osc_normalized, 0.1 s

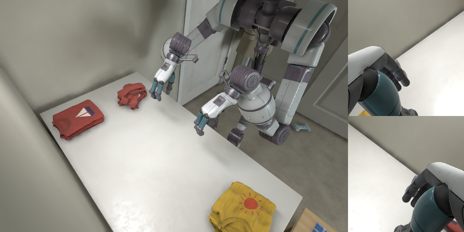R 592 -163 225, 9 0 -100, 99 10 9, 51, tips 21 22 153, 30 93 154, 6 94 155. L 594 117 228, 9 -1 -100, -99 8 -10, 51, tips 21 -22 153, 30 -93 155, 6 -94 154. Base. Camera 1076 377 841, -50 -47 -73, -72 69 5

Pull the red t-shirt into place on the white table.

[0.000, 0.000, 0.000, 0.000, 0.000, 0.000, 0.14, 0.000, 0.000, 0.000, 0.000, 0.000, 0.000, 0.000, 0.000, 0.000, 0.000, 0.000, 0.000, 0.000, 0.000, 0.000, 0.15, 0.000, 0.000, 0.000, 0.000, 0.000, 0.000, 0.000, 0.000, 0.000, -0.003, -0.086, -0.008]
